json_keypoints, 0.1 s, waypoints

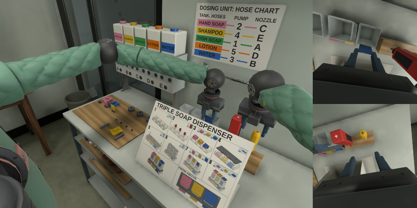R 766 -370 259, 33 1 -94, 1 -100 -1, 57. L 840 -163 166, 7 0 -100, 0 -100 0, 39. Base. Camera 163 -458 669, 62 58 -52, 68 -73 0
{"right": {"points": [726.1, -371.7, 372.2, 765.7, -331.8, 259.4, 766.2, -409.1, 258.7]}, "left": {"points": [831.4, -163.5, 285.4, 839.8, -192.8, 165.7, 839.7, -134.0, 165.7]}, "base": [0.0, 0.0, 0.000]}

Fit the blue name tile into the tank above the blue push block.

{"right": {"points": [726.3, -372.1, 371.8, 766.0, -332.2, 259.0, 766.5, -409.5, 258.3]}, "left": {"points": [834.3, -163.2, 282.1, 842.3, -187.5, 162.3, 842.2, -138.6, 162.4]}, "base": [0.0, 0.0, -0.001]}
